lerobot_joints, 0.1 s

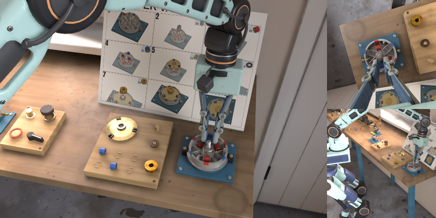R joints 18 51 3 71 -11 69 -32, 561 -201 836, -21 -8 -97, -35 94 0, 13. Torso joints 287. Camera 86 -389 1415, 59 40 -71, 55 -84 -1
{"j1.pos": 18.4, "j2.pos": 50.8, "j3.pos": 2.9, "j4.pos": 70.9, "j5.pos": -10.9, "j6.pos": 69.1, "j7.pos": -32.2, "grip.pos": 9, "t1.pos": 287.5}

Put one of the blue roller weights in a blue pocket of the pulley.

{"j1.pos": 18.3, "j2.pos": 51.5, "j3.pos": 2.7, "j4.pos": 71.4, "j5.pos": -11.1, "j6.pos": 68.0, "j7.pos": -32.0, "grip.pos": 6, "t1.pos": 287.5}
